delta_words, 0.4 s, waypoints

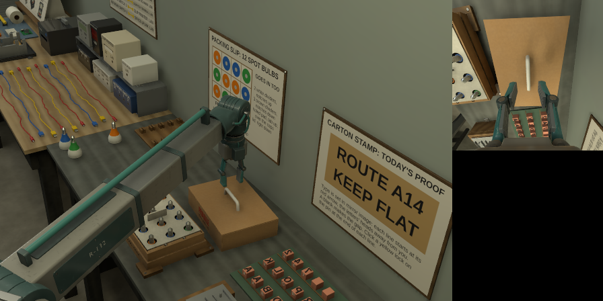R 33 901 1322, 0 100 0, 90 0 43, 40. Base. Camera 1868, 1 52 85, 100 -2 0

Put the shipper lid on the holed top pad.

R right 2 down 56 tipaway 0 B500500500
